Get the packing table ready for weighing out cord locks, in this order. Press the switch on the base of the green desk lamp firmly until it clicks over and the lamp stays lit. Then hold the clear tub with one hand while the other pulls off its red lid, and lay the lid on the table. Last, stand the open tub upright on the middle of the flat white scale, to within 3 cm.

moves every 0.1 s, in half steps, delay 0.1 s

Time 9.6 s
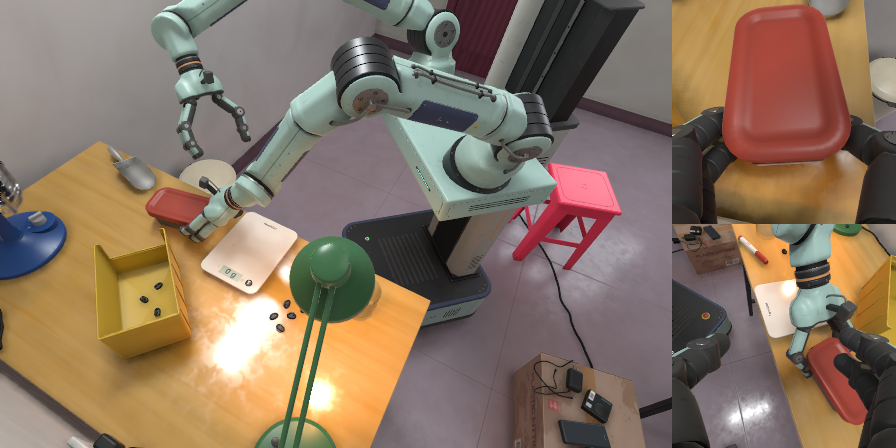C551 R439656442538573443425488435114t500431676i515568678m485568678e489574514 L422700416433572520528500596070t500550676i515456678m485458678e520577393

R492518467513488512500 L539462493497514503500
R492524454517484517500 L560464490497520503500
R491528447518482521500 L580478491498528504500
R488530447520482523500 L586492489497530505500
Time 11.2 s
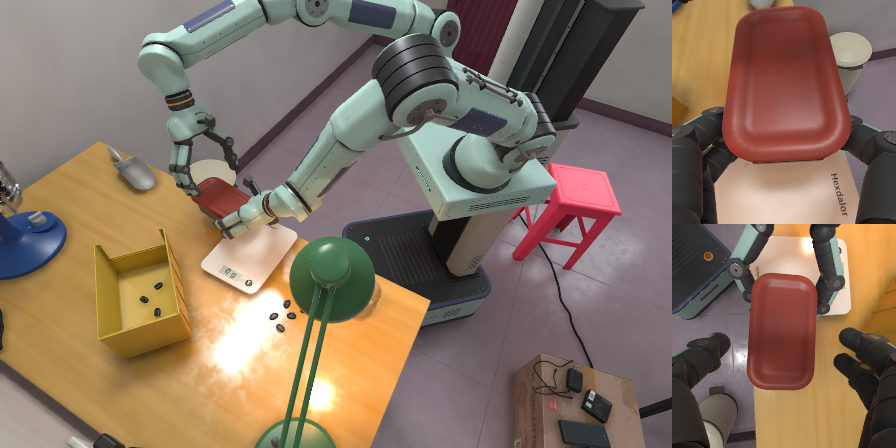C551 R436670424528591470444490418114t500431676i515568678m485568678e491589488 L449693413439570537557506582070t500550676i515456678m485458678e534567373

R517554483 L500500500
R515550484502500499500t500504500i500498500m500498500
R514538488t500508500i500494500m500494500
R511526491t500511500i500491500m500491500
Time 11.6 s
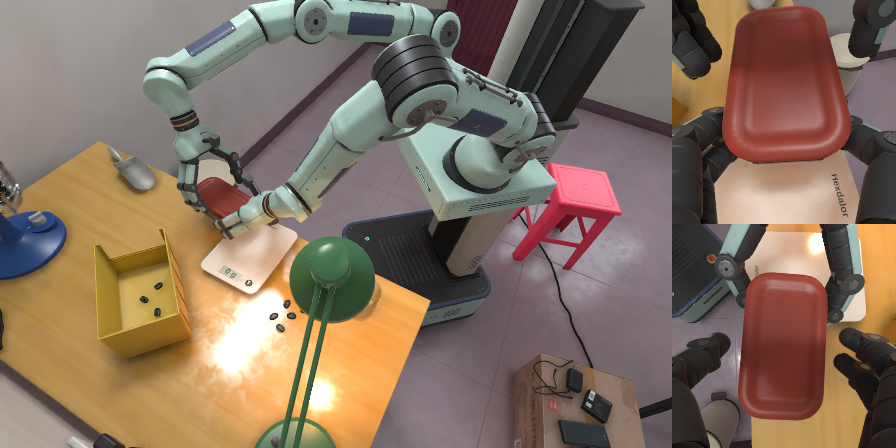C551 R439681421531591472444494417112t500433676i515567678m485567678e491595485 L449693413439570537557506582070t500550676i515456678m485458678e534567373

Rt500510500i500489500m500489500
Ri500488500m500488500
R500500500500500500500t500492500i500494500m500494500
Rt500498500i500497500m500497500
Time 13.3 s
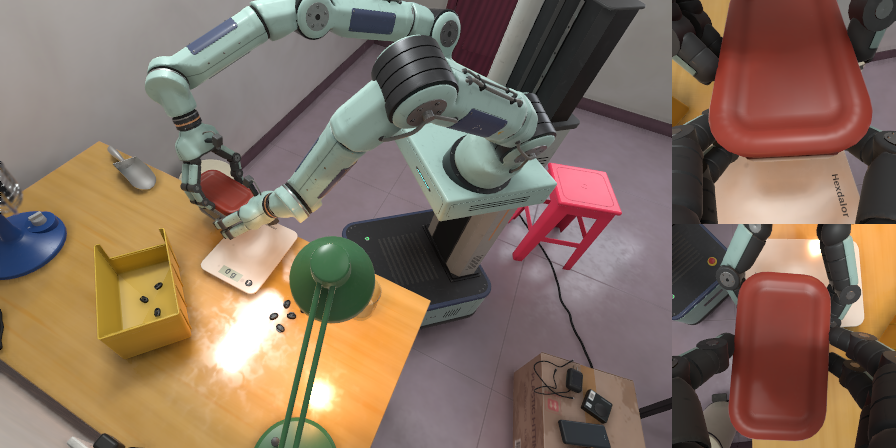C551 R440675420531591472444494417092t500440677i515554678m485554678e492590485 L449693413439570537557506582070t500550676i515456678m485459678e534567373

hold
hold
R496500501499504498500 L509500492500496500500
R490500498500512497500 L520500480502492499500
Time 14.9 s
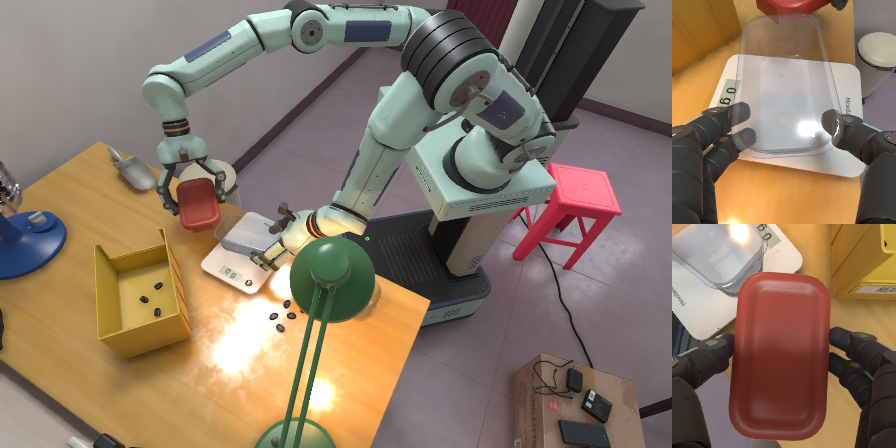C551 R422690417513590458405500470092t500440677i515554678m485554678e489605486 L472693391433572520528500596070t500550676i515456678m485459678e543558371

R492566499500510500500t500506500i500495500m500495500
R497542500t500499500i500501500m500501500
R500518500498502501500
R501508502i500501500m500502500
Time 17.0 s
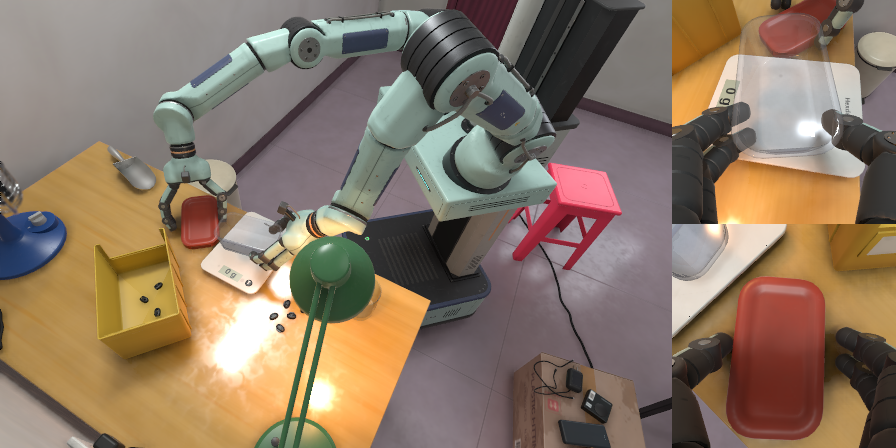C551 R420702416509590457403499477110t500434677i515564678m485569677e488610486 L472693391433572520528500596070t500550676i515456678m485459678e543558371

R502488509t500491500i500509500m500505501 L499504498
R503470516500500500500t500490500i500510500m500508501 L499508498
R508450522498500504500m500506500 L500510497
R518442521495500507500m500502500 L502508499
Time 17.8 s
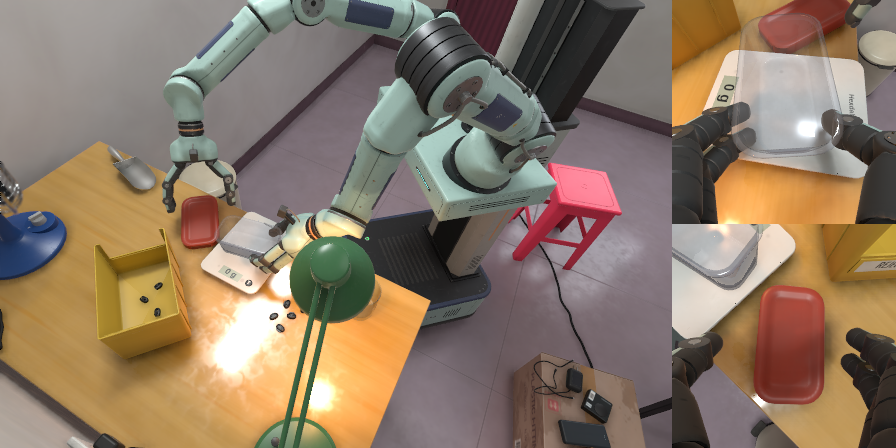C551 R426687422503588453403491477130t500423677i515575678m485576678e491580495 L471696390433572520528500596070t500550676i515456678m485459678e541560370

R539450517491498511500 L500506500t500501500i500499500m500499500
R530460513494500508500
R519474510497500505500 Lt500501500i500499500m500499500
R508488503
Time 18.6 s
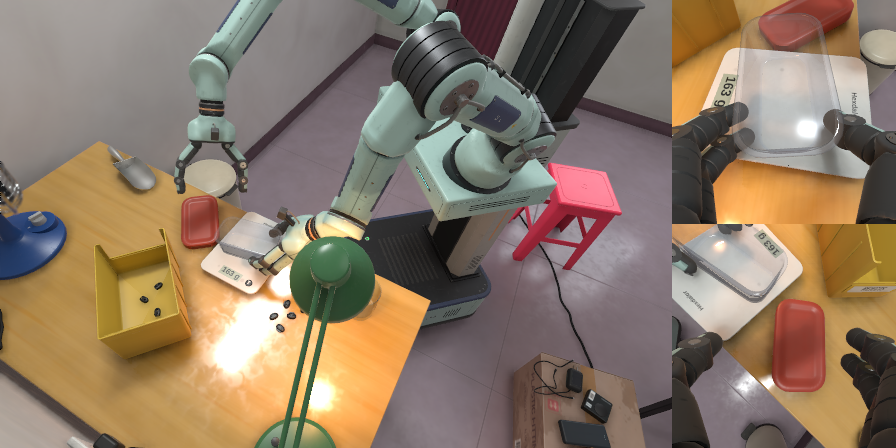C551 R433677425496585448404482478130t500423677i515575678m485576678e495567503 L471697390433572520528500596082t500556677i515450679m485453678e540561370

Lt500511500i500488500m500478499
Lt500511500i500488500m500488500
Lt500507500m500496500
Lt500502500
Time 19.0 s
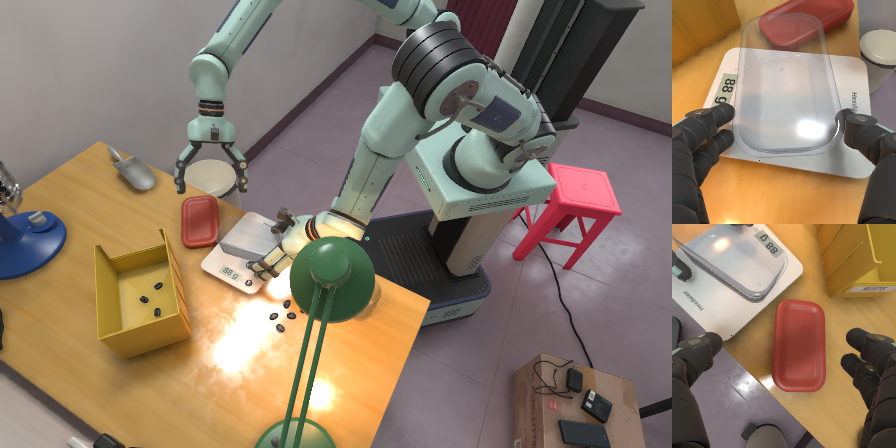C551 R433677425496585448404482478130t500423677i515575678m485576678e495567503 L471697390433572520528500596114t500570677i515436678m485431678e540561370

Lm500502500
Lt500498500
L507496499
L517492496
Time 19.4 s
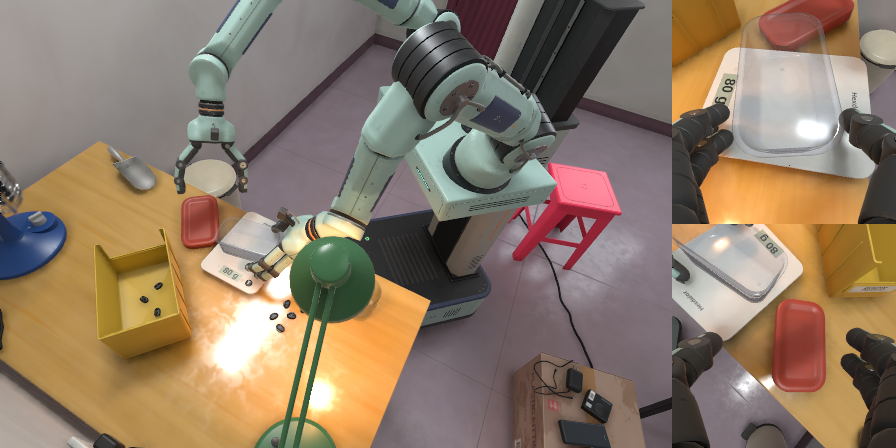C551 R433677425496585448404482478130t500423677i515575678m485576678e495567503 L471697390433572520528500596115t500570677i515433678m485432678e541561370

L531486489
L539478487
L540458489e548460488
L537436491e566444493
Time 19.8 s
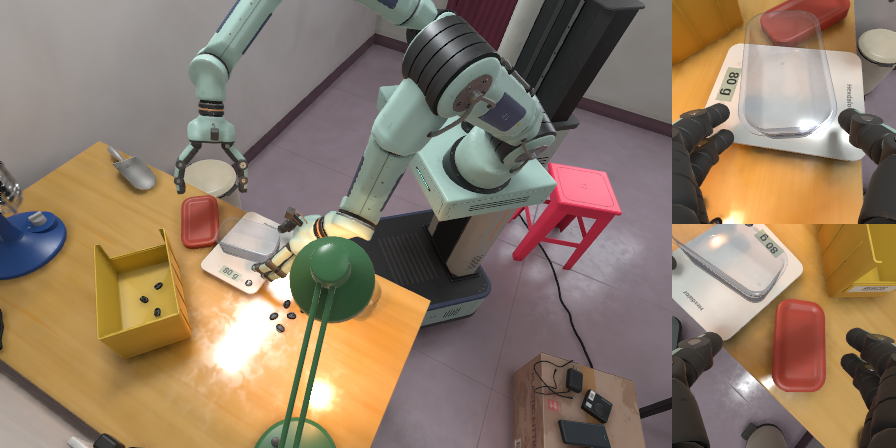C551 R433678425496585448404482478130t500423677i515575678m485576678e495567503 L478693388433572520528500596114t500569677i515433678m485432678e547555368

L530428492e571438499
R501500502498500501500 L522432494e566444503
R500500500 L513448497e552460502
L509466498e537474503
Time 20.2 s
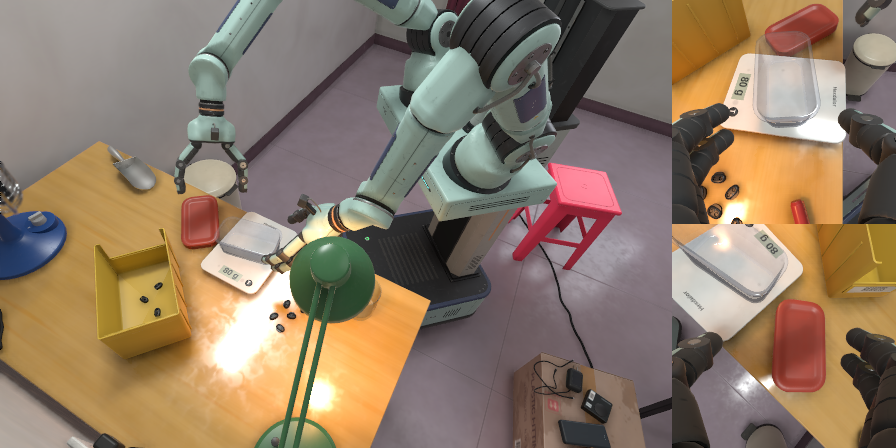C551 R433678425496585447404481478130t500423677i515575678m485576678e495567504 L484679387433571519528500596114t500569677i515433678m485432678e560544369

L504482499e520486501
L502492499e508494501
Le502498499
hold
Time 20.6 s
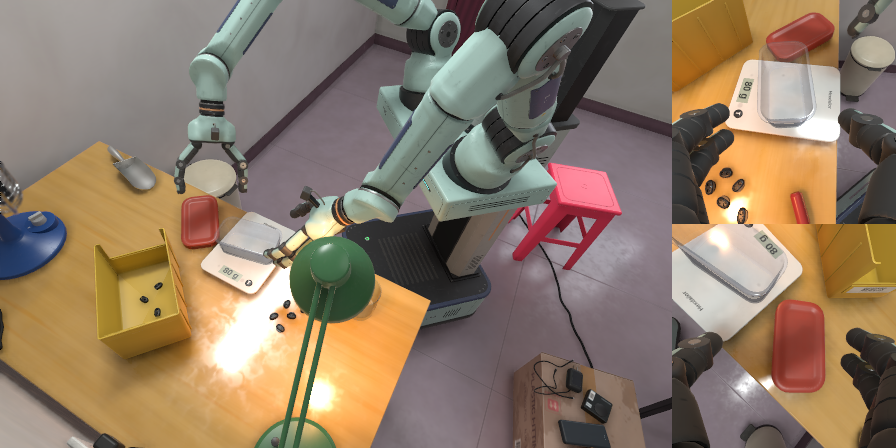C551 R433677425496585447404481478130t500423677i515575678m485576678e495567504 L485675386433572520528500596114t500569677i515433678m485432678e563542369

hold
hold
hold
hold
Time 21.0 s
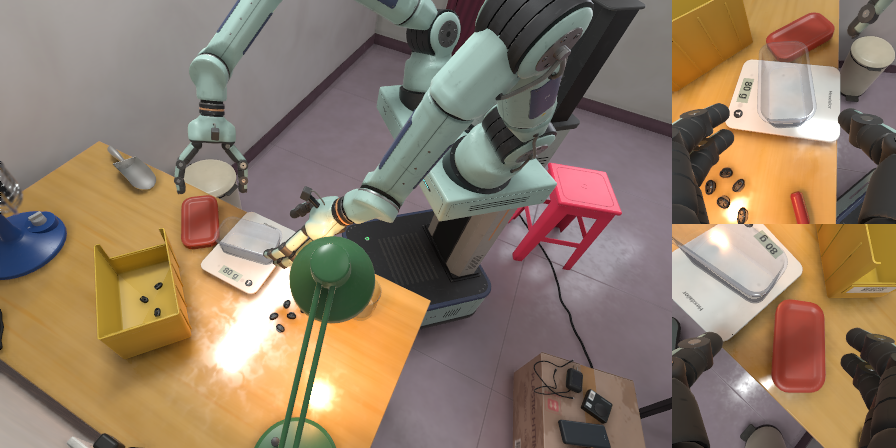C551 R433677425496585447404481478130t500423677i515575678m485576678e495567504 L485675386433572520528500596114t500569677i515433678m485432678e563543369

hold
hold
hold
hold
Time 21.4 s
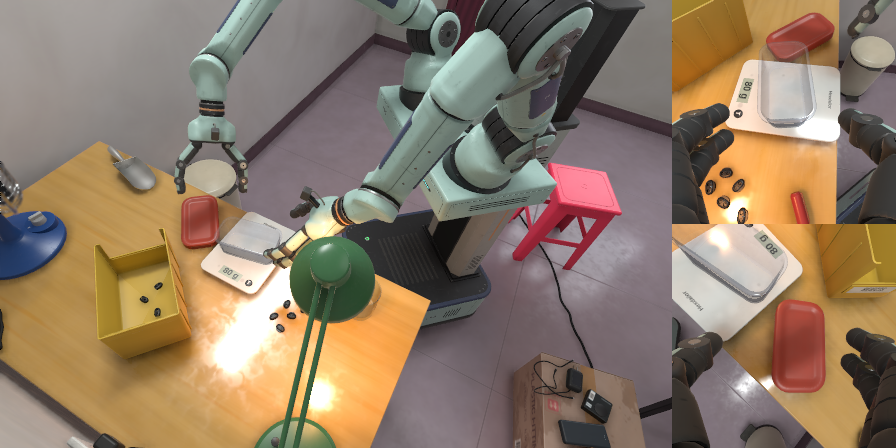C551 R433678425496585447404481478130t500423677i515575678m485576678e495567504 L485675386433572520528500596114t500569677i515433678m485432678e563543369

done
